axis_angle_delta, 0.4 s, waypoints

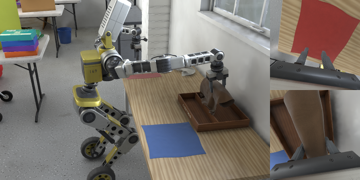R 581 -459 160, 17 -3 -99, 98 -13 17, 63. L 327 284 111, 0 0 -100, 0 -100 0, 44. Base. Camera -268 -1612 866, 26 85 -47, 96 -30 0

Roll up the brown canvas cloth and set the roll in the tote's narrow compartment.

right position: 1.4 -0.2 0.6; rotation: -0.09 -1.00 0.01 3.6; gripper: 5.3
left position: 0.0 0.0 0.0; rotation: -0.14 -0.97 0.21 0.4
base: 0.0 0.0 0.0
